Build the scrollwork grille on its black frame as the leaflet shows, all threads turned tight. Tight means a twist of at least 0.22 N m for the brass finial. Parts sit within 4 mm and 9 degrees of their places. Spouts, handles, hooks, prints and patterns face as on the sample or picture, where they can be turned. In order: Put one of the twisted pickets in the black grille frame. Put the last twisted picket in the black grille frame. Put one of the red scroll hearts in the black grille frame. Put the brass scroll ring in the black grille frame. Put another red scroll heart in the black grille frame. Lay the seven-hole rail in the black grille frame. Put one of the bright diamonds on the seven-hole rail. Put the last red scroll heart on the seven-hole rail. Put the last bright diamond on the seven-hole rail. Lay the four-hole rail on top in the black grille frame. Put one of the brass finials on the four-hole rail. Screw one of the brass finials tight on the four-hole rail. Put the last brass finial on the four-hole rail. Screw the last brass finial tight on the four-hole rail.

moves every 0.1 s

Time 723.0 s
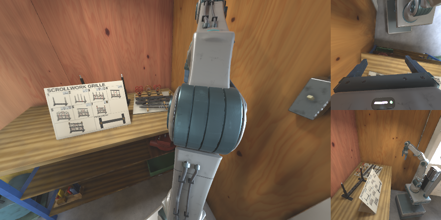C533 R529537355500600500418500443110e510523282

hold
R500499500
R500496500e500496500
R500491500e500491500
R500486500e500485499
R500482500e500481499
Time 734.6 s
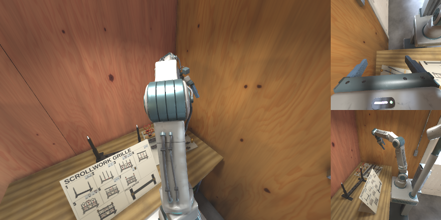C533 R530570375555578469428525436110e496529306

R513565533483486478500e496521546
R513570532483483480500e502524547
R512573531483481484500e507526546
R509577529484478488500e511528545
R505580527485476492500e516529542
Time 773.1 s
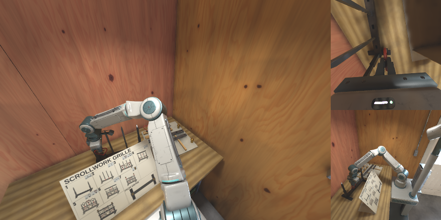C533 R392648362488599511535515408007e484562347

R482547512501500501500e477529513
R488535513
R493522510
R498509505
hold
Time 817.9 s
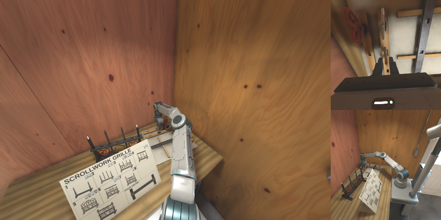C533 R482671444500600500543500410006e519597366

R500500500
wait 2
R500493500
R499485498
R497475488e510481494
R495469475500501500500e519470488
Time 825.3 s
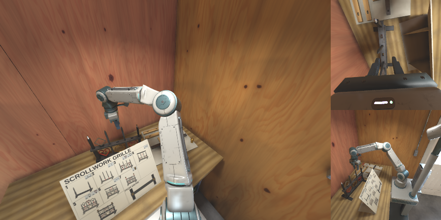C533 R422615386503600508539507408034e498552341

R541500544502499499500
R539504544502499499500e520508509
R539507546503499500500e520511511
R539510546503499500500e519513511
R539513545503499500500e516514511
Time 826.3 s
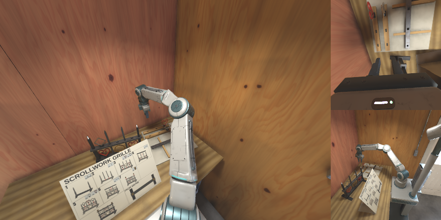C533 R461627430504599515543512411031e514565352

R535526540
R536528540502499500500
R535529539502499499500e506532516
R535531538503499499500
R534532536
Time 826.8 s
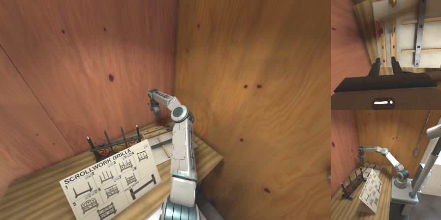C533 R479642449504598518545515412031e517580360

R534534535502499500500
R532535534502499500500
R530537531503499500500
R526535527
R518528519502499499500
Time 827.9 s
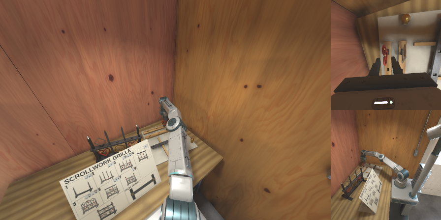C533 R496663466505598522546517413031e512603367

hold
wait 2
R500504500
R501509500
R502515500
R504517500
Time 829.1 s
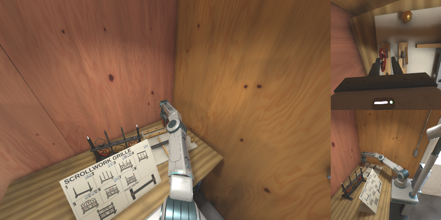C533 R497671467505598522546517413031e512607368

R501500499500500500469
hold
hold
hold
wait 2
R500494498
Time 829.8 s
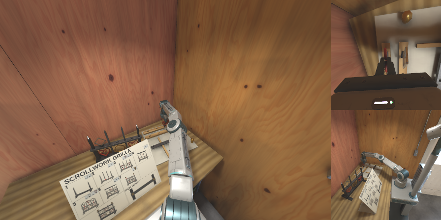C533 R497671466505597522545517412007e513607368

R499487496
R493473493
R485459490500499500500
R475456488499500500500e495475496
R470456487498501500500
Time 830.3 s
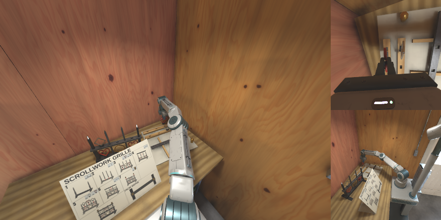C533 R492658463505598521546517413007e513598366

R468455484
R467454481499501499500
R468456478498501499500
R468456477498501499500
R469458474
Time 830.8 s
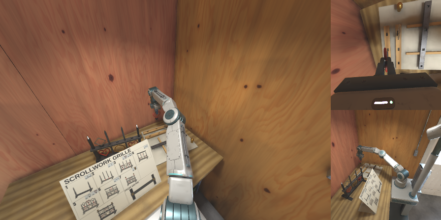C533 R476636454506598518544514411007e507584362

R470458472499501499500
R471460469e494474489
R471461467498502500500
R472464464498502500500
R473465462498501499500
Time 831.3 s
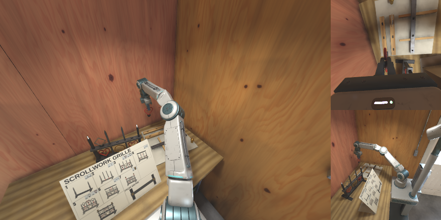C533 R461616438507598516542512410007e504570355

R473468459498501499500
R473471457498501499500
R474475454498501499500e500477483
R474479452498501499500
R474484450498502499500
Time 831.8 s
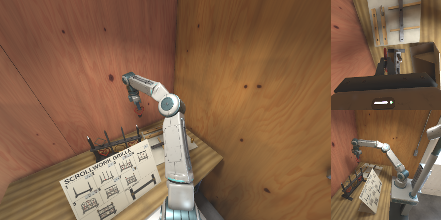C533 R447603416510599514541509409007e503557347

R474489449497502500500
R473495448497502500500
R473502449497501499500
R472510450498501499500e493490489
R470517453498502499500e491495494
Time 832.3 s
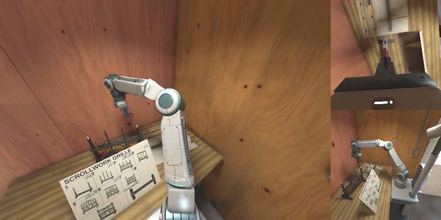C533 R433602391511599510539505408007e501548338

R470525459497502499500
R469531465
R469539473498501499500
R470543482498501500500
R473544495498501500500e478523517
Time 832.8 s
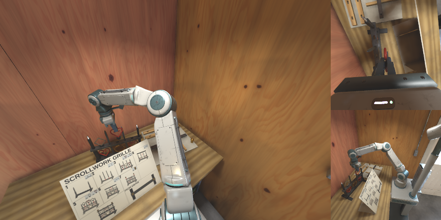C533 R418618375513599506536501407007e492551340

R479542505499501500500e480525518
R487532509e486521514
R493519508
R498508504
R500502502
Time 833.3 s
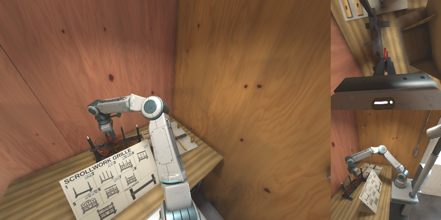C533 R411632378513599505535500406007e485560346

hold
hold
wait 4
R499500505
R497502510
R495503516500500501500
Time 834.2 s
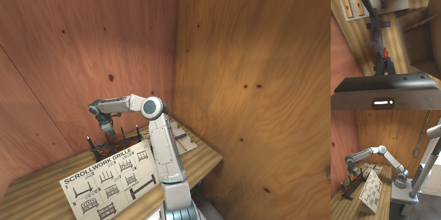C533 R411633380513599505535500406007e484561346

R494504518501500501500
R494503517
R495503513501500501500
R497503508
R500503503
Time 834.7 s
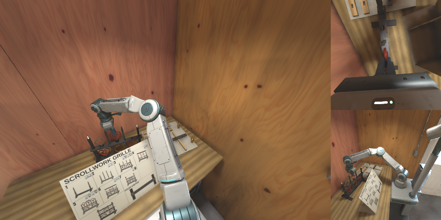C533 R409635387512599506535502406007e482565348

R500505500
R500505499
R500506499
R500506500
R500506500
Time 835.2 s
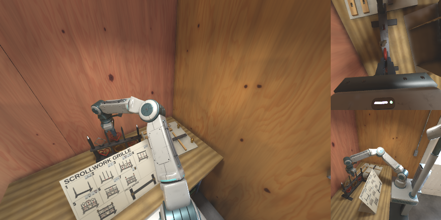C533 R408637387511599506535502406007e481566349

R500506500
hold
hold
hold
R501502500500500500527
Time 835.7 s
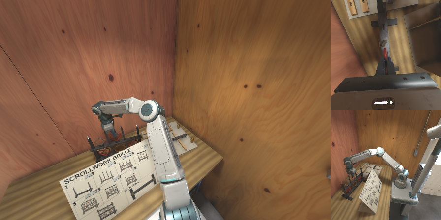C533 R408638387511599506535502406007e481566349

hold
hold
R500500500
R499496499
R499491499
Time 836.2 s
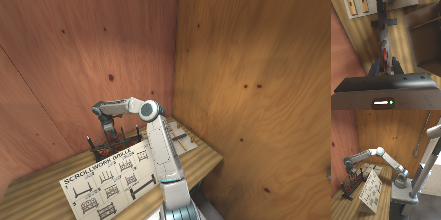C533 R408638387511599506535502406034e481566349

R501483494
R505478485e509486493
R516477477e521478490
R531480474e535472487
R545486480499500501500e544470484
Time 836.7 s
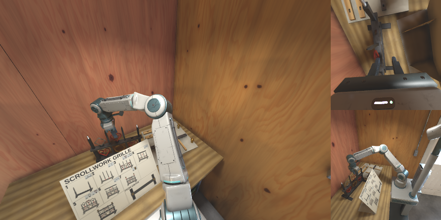C533 R414630379511599507535502407034e489558345

R553491490e548474484
R555496503499500502500e548481486
R555499512499500502500e545487489
R553502519e541494493
R551505524499500501500
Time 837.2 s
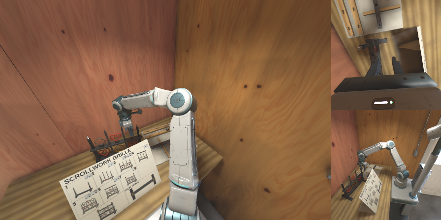C533 R443628382508599506536502407034e512548338

R548508529499500502500
R546510533
R543511536499501502500
R539513539e522517512
R537514541499500501500e520521515
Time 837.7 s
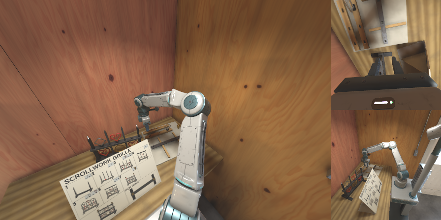C533 R465633399505600504535502406034e526553340

R536516542500500501500e516523516
R534517543500500501500e513524516
R532518543500500501500e510527518
R531519544500500501497
R529520545500500502497
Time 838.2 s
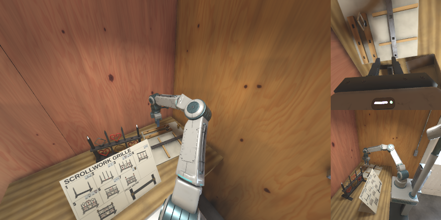C533 R482642421503600503535501406031e532566349

R528520545
R528522545500500501500
R527523544500500501500
R527524544
R525525542500500501500
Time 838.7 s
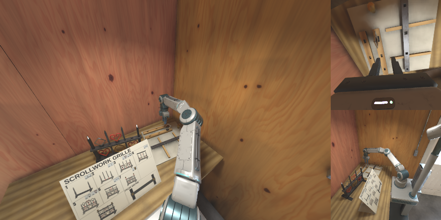C533 R496653443501600502535501406031e529583359

R523526539
R518524531501500501500
R512518520
R506510510
R502504504
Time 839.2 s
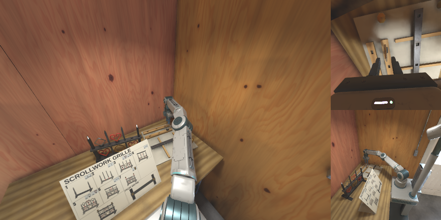C533 R503662454499600502535502406031e520600366

R500500501500500500500
R500500500
hold
hold
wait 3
R499504500
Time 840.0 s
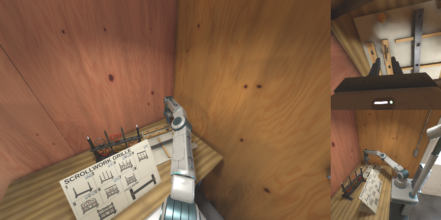C533 R503663454499600501535502406031e519601366

R499509500
R499515499
R500517499
R500516499
R500512499
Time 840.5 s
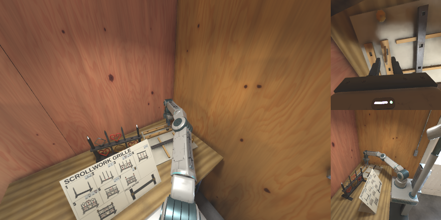C533 R503669454499600501535502406031e520603367

R500506500500499500500
R500502500
hold
R499500500500500500469
hold
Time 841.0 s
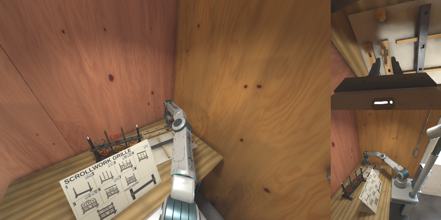C533 R503671454499600501536502407031e520604367

R500500500
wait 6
R501501500
hold
hold
R500495500e502500499
R499487498
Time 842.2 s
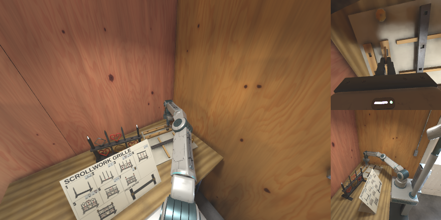C533 R503670454499600501536502407006e520604367

R494478491
R487473482
R479473470
R474476461
R471479454e522460481
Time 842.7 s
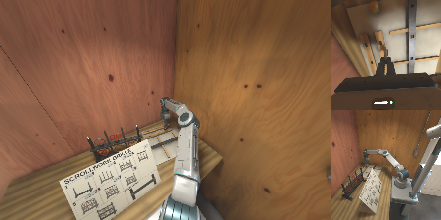C533 R496659443500600502536502407006e528588361

R471480451
R472482451
R473481451
R472481451498500500500
R473480452e502471482
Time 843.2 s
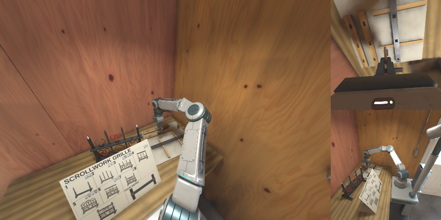C533 R482650419500600502536502407006e534570351

R471480454e500474483
R471480454
R468479456
R466478458
R463477462
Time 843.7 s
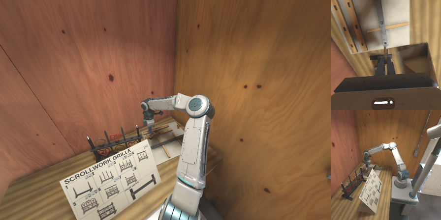C533 R468642399500600501536501407006e531557342

R460478466499500500500e481486492
R455478473
R452480481
R452486491
R456494500
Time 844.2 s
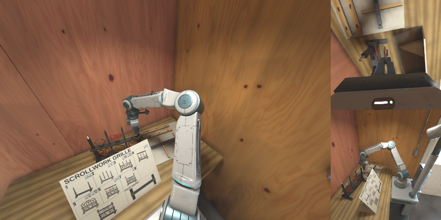C533 R444630385500600500536500407006e518552341

R471504507499500500500
R486509509
R497507505
R500503502
hold
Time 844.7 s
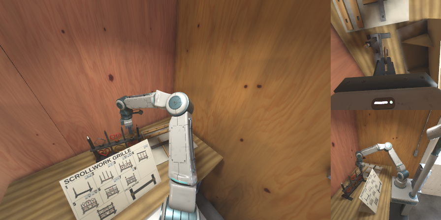C533 R436633387500600499536500407006e511556345

hold
hold
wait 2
R498500504501500500500
R496501510
R494502516e493510509
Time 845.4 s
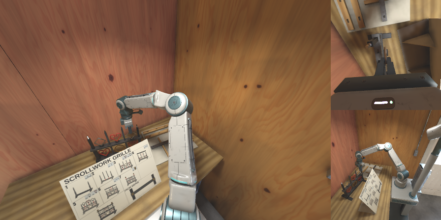C533 R436633389500600500536500407006e510556346

R494502518501501500500e492512510
R494502517
R495502513
R497503508501500499500
R499504503
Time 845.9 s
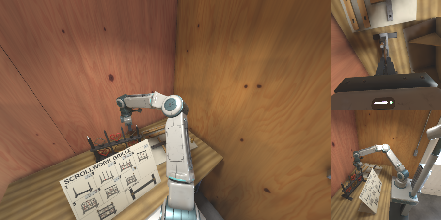C533 R433634396500600501535501406006e506561350

R500504500
R500505499
R500506500
R500506500
R501506500
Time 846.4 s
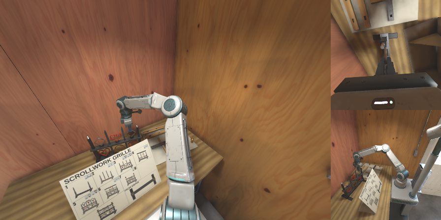C533 R433637397501600502535501406006e506562350

R501506500
hold
hold
hold
R500500500500500500528
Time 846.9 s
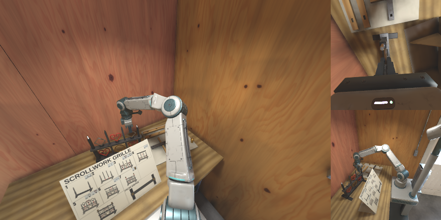C533 R433638397500600502535502406006e506562351

hold
hold
hold
R500496499
R500490500
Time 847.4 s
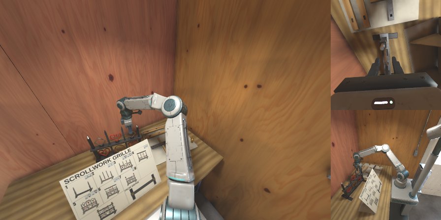C533 R433638396500600502535501406034e506562350

R503482493
R508478482
R520482474e524478482
R535495472500499500500
R547511481
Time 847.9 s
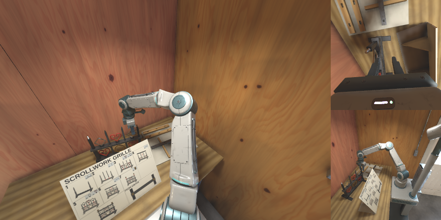C533 R443632387500600502536502407034e514554344

R552522493499498500500
R550529506499498500500
R548533515499498500500e533513503
R546534520499498500500
R545533523500498500500
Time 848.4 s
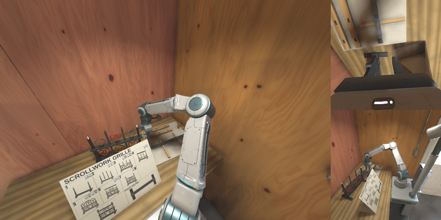C533 R467647392500600501539501408034e531556341

R543532526500498500507
R543533528500498500500
R542533529500498500504e523527511
R543532529
R542532529500499500500
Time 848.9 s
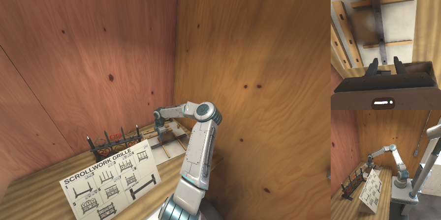C533 R489663406500600500541500409045e542568346

R542532529500498500500
R540533527
R538533524e515530508
R530529519500499500500
R519522512
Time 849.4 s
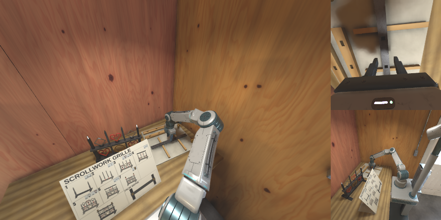C533 R507679417500600499544500410045e550582350

R509513506
R503506501
hold
hold
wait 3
R500499500
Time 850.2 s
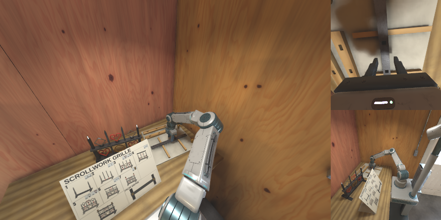C533 R508681418500600500544500410045e550584351

hold
hold
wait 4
R499504500
R499508500
R500513501
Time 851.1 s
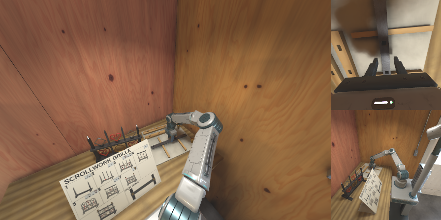C533 R508682418500600500544500410045e550585352

R500515501
R500515501
R499512500501501500500
R500506500
hold
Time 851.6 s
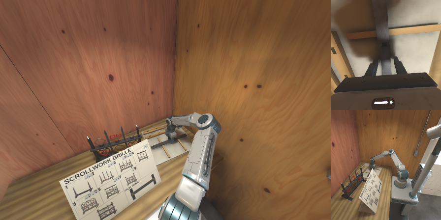C533 R508688419500600500543500410045e550588353

hold
R500500500500500500460
R500500500500500500460
R500500500500500500461
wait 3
R500494500
R499486500
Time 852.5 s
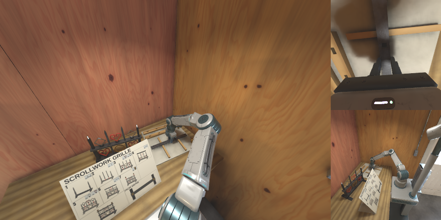C533 R508688418500600500543500410027e550588353

R493474496500500500500e500485494
R485466490e498479492
R475460482e494473491
R467460476500501500500
R462462472
